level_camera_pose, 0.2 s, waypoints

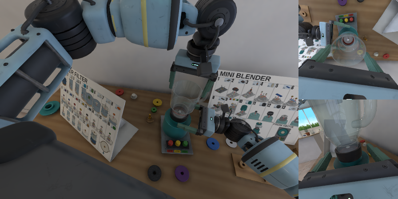R 145 415 290, -93 -1 36, 36 0 93, 110. L 131 273 296, 0 100 1, -92 0 39, 101. Base. Head 22 48. Camera 557, 0 74 67, 100 0 0
R536604322407499536536500593110 L533568324500600501408500539101 B500500500 E500500

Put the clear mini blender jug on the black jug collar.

R533604323407499536536500593110 L533570324500600501408500539096
